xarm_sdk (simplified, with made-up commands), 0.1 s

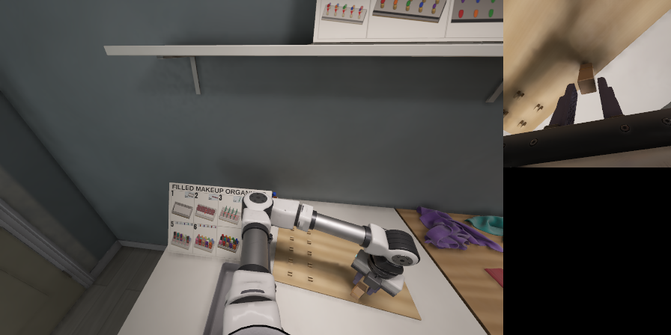R 520 -325 90, 0 0 -100, -64 -77 0, 30. Base. Camera 258 9 709, 82 8 -57, 10 -99 0
arm.set_servo_cartesian([519.8, -325.1, 90.4, -179.8, 0.0, -39.8])
arm.set_gripper_position(234)
base.move(0.0, 0.0, 0.0)

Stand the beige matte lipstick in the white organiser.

arm.set_servo_cartesian([519.9, -325.7, 78.2, -179.7, 0.1, -40.2])
base.move(0.0, -0.1, 0.0)
